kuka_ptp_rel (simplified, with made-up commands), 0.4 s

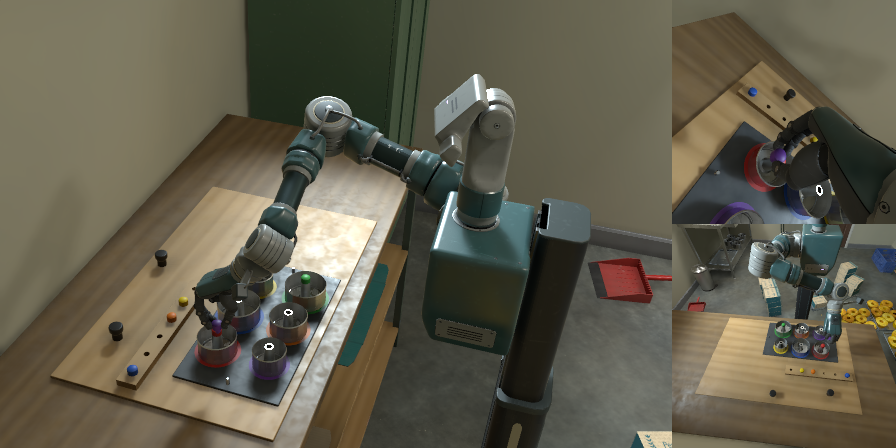R joints 104 13 -109 108 -120 74 -79, 510 97 124, 0 0 -100, 100 3 0, 12, tips 14 32 124, 24 59 126, 6 58 125, -10 41 57, -22 41 52. Torso joints 697. Base. Camera 20 1081 1135, 21 -79 -58, -96 -28 4

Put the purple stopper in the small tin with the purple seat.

PTP_REL {A1 0.60, A2 1.56, A3 -0.22, A4 15.74, A5 -2.38, A6 7.28, A7 12.28}
GRIP(0.0)
SET_ring({ring_x -0.6, ring_y 2.5, ring_z -1.2})
SET_little({little_x -0.3, little_y 1.1, little_z -1.0})
